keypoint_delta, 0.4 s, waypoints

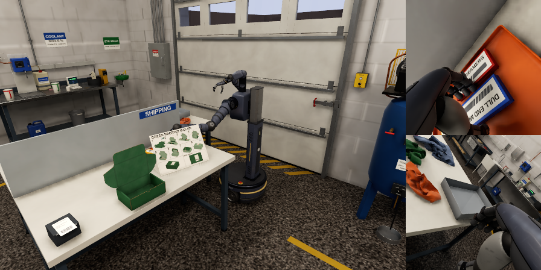R 161 633 2851, -26 97 0, -97 -26 -2, 66, tips 15 6 124, 21 87 126, 4 87 125, -13 87 121, -27 88 110. L -336 911 1941, -19 96 -21, 74 0 -68, 60, tips 15 -9 124, 21 -84 125, 4 -84 125, -13 -85 122, -27 -87 109. Base. Camera 1739, -1 38 92, 100 2 0

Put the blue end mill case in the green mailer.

R500500500504502501496499501t500500500i500500500m500500500r500500500l500502500 L500510501496500503503499496t500497500i500502500m500503500r500502500l500503500 B500500500
